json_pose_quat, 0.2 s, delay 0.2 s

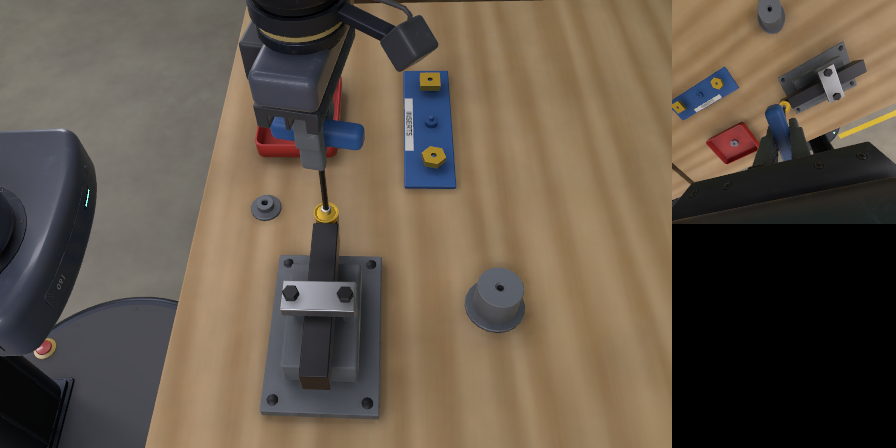R 478 -11 175, 0 0 -100, -25 -97 0, 17. Base. Camera 516 -365 559, -5 57 -82, 100 0 -6
{"arm": {"position": [0.478, -0.011, 0.175], "rotation": [0.001, 0.992, -0.128, 0.001], "gripper": 0.017}, "base": [0.000, 0.000, 0.000]}

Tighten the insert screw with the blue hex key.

{"arm": {"position": [0.479, -0.011, 0.173], "rotation": [0.001, 0.953, -0.304, 0.001], "gripper": 0.000}}
